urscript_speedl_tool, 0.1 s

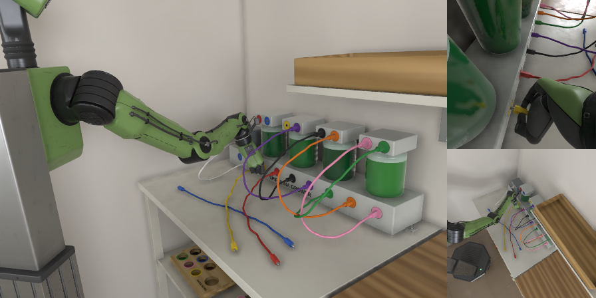R 109 468 1275, 12 82 56, 37 49 -79, 2, tips 17 35 106, 19 57 107, 7 46 62, -11 43 55. Base. Camera 508, -2 28 96, 100 6 0

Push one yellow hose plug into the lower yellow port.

speedl(in_tool([0.029, -0.012, 0.005, 0.00, 0.00, 0.00]), a=5)
rq_move(255)
set_thumb([0.000, 0.000, 0.000])
set_index([0.000, 0.000, 0.000])
set_middle([0.000, 0.000, 0.000])
set_ring([0.000, 0.000, 0.000])
set_base([0.000, 0.000, 0.00])
